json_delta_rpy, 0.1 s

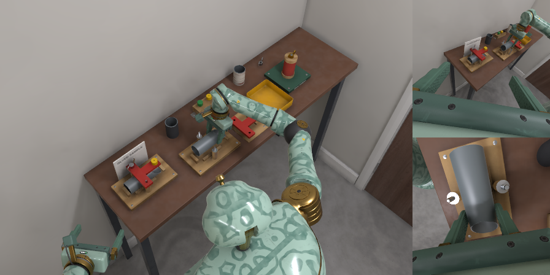R 551 -342 81, 1 18 -98, 100 0 1, 49. L 391 233 336, 57 -69 -45, -77 -64 1, 110. Base. Camera -168 333 1440, 44 -39 -81, -67 -74 -1

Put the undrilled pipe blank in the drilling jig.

{"right": {"position": {"x": -0.2, "y": 0.8, "z": -6.5}, "grip": 0.35}}
